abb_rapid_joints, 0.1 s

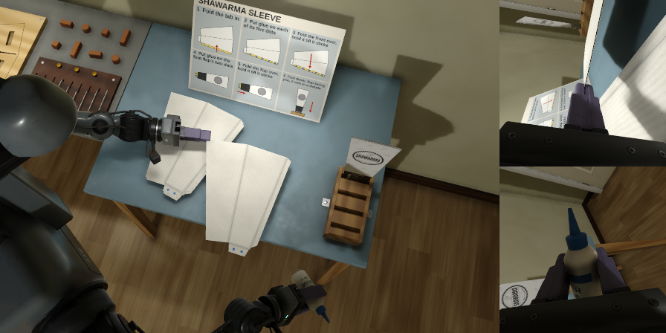R joints -2 74 -58 128 55 -56 -58, 410 -406 915, 78 -32 -54, -61 -14 -78, 39. L joints 0 42 -42 101 2 9 118, 482 110 873, 72 -68 -15, -7 14 -99, 0. Torso joints 457. Base. Camera 226 -388 2091, 22 27 -94, 76 -65 0
T_ROB_R: MoveAbsJ [-1.9,74.0,-58.1,127.9,54.8,-55.8,-58.1], vmax, fine, tool0;
T_ROB_R: g_MoveTo 38.9;
T_ROB_L: MoveAbsJ [0.2,41.9,-42.1,101.2,1.6,9.1,117.8], vmax, fine, tool0;
T_ROB_L: g_MoveTo 0.0;
Set_torso [457.2];
Set_base [0.0,0.0,0.0];

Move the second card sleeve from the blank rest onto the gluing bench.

T_ROB_R: MoveAbsJ [-1.9,74.2,-58.0,128.1,54.7,-55.8,-57.8], vmax, fine, tool0;
T_ROB_R: g_MoveTo 1.0;
T_ROB_L: MoveAbsJ [-0.2,35.5,-44.7,102.3,4.9,2.4,112.8], vmax, fine, tool0;
Set_base [0.1,-0.2,0.0];
